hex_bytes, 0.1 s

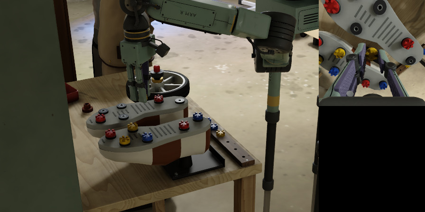R -74 563 1249, 1 100 1, 51 -1 86, 23. Base. Camera 756, -2 44 90, 100 5 0

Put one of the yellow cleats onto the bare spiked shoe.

89B78F7F67FD80275CDAC800800800
